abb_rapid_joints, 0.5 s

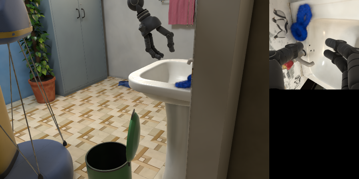R joints 98 38 -113 109 -78 -31 30, 828 -283 889, 45 -28 -85, -54 67 -51, 50, tips 0 -37 177, 15 35 178, -15 35 178. Torso joints 691. Camera 485 -1232 1084, 18 92 -36, 98 -21 -3
MoveAbsJ [98.1,38.5,-112.8,108.8,-78.2,-31.3,29.5], vmax, fine, tool0;
g_MoveTo 50.1;
Set_thumb [0.0,-37.2,176.7];
Set_index [15.2,35.4,178.0];
Set_middle [-15.2,35.4,178.0];
Set_torso [690.8];

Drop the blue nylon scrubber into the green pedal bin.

MoveAbsJ [98.0,25.7,-124.4,95.1,-78.5,-29.7,33.9], vmax, fine, tool0;
g_MoveTo 49.9;
Set_thumb [0.0,-37.0,176.6];
Set_index [15.2,35.5,177.9];
Set_middle [-15.2,35.5,177.9];
Set_torso [692.7];
